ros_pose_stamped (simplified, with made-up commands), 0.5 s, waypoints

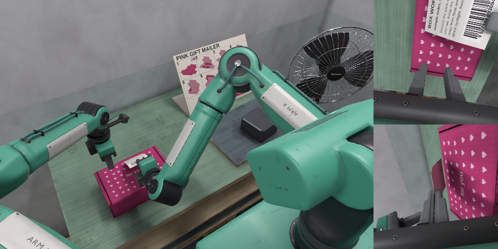R 571 103 162, 91 1 -42, -42 0 -91, 0. L 634 190 163, 0 0 -100, -100 -1 0, 29. Base. Camera 5 256 866, 63 -37 -68, -53 -85 -2
right_pose: {position: {x: 0.5714, y: 0.1034, z: 0.1622}, orientation: {x: -0.597, y: 0.594, z: -0.380, w: 0.383}}
right_gripper: {position: 0.0000}
left_pose: {position: {x: 0.6339, y: 0.1904, z: 0.1633}, orientation: {x: 0.710, y: -0.704, z: 0.002, w: 0.000}}
left_gripper: {position: 0.0285}
base: {forward: 0.0000, left: 0.0000, turn_left: 0.000}

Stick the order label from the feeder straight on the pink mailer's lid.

right_pose: {position: {x: 0.5662, y: 0.1036, z: 0.1437}, orientation: {x: -0.597, y: 0.594, z: -0.381, w: 0.383}}
left_pose: {position: {x: 0.6340, y: 0.1903, z: 0.1633}, orientation: {x: 0.710, y: -0.704, z: 0.002, w: 0.000}}
base: {forward: 0.0000, left: -0.0001, turn_left: 0.000}
